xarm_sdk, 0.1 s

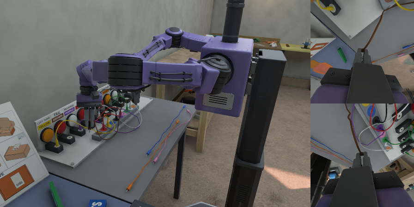R 451 19 178, 9 -26 -96, 86 -47 21, 9. L 518 305 169, -7 19 -98, -77 -64 -7, 8. Base. Camera -29 1000 634, 33 -86 -40, -93 -37 4
right.set_servo_cartesian([451.1, 19.3, 177.9, 167.8, 10.6, 58.7])
right.set_gripper_position(85)
left.set_servo_cartesian([518.4, 304.5, 168.9, -176.0, 10.6, -49.7])
left.set_gripper_position(73)
base.move(0.0, 0.0, 0.0)

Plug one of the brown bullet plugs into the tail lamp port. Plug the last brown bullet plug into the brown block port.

right.set_servo_cartesian([487.6, 69.9, 191.3, 168.6, -1.2, 53.5])
right.set_gripper_position(3)
left.set_servo_cartesian([566.8, 290.4, 180.1, -176.2, -0.4, -47.7])
left.set_gripper_position(4)
